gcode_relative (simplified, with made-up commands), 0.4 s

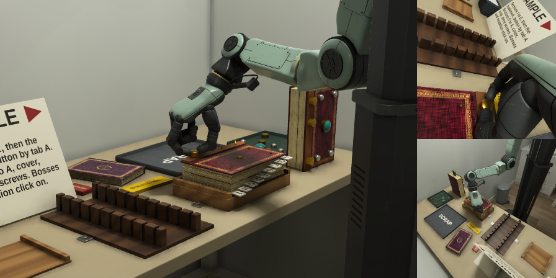R 437 294 91, -1 -1 -100, -17 99 -1, 5, tips 21 38 128, 24 73 130, 8 51 81, -13 49 72. Base. Camera -1068 545 535, 95 -18 -26, -18 -98 1

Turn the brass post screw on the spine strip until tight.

G91 G1 X0.5 Y-1.7 Z0.0 A0.2 B-0.3 C-30.8 S0.0
M100 (index) 0.1 -1.7 -0.4
M100 (middle) 0.0 1.0 -2.7
M100 (ring) 0.0 0.8 -2.9
